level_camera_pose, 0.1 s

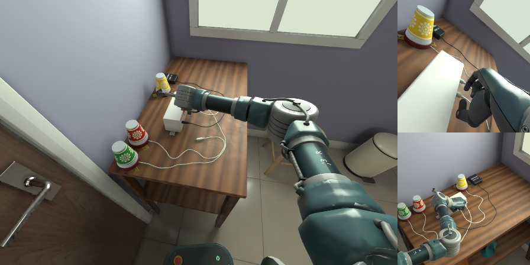R -34 533 561, -1 99 15, 26 -14 96, 10, tips 16 30 106, 17 65 107, 6 44 66, -10 42 57, -22 40 52. Camera 585, 0 79 62, 100 0 0
R491633390499599515526486596010t500500500i500500500m500500500r500500500l500500500

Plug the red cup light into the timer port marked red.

R496630382499599511524489596014t501498501i500502500m500500505r500499506l500499504
